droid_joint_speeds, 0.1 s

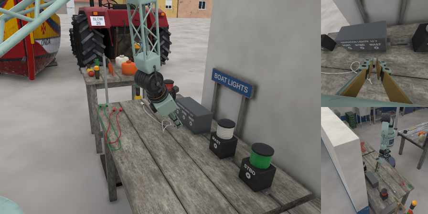R joints 46 57 112 24 -27 -157, 608 -694 71, 27 -55 -79, -95 -2 -31, 14. Torso joints 246. Camera -251 -225 599, 83 -36 -42, -39 -92 3

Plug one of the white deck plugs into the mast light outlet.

[0.04, 0.04, -0.11, 0.08, 0.03, -0.07, 1.00, 0.000]
